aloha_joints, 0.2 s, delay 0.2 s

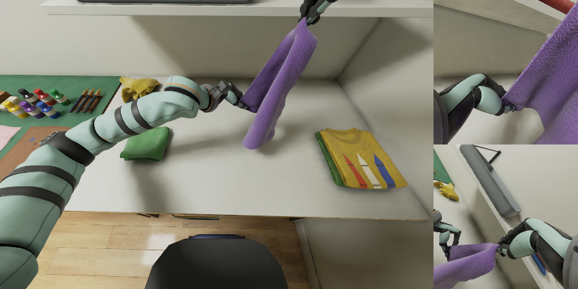R joints 113 73 -46 120 113 -109 90, 507 -142 1142, 29 0 -96, 92 29 28, 0, tips 12 35 104, 19 41 105, 4 31 101. L joints 76 38 -49 111 59 -64 119, 550 -83 927, -5 -81 -58, -100 5 0, 0, tips 11 -30 105, 18 -42 105, 3 -39 105. Torso joints 133. Base. Head 0 41. Camera 220 -1 1224, 54 0 -84, 0 -100 0
[1.320, 0.671, -0.853, 1.939, 1.027, -1.111, 2.075, 0.00, 0.011, -0.030, 0.105, 0.018, -0.042, 0.105, 0.003, -0.039, 0.105, 1.972, 1.281, -0.794, 2.088, 1.970, -1.910, 1.569, 0.00, 0.012, 0.035, 0.104, 0.019, 0.041, 0.105, 0.004, 0.031, 0.101, 0.133, 0.000, 0.000, 0.000, 0.001, 0.722]

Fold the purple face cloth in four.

[1.403, 0.737, -0.862, 2.017, 1.124, -1.273, 2.131, 0.00, 0.016, -0.061, 0.091, 0.015, -0.021, 0.094, 0.004, -0.031, 0.099, 1.905, 1.332, -0.724, 2.076, 2.025, -1.859, 1.372, 0.00, 0.019, 0.073, 0.077, 0.013, 0.013, 0.086, 0.005, 0.024, 0.097, 0.133, 0.000, 0.000, 0.000, 0.000, 0.722]
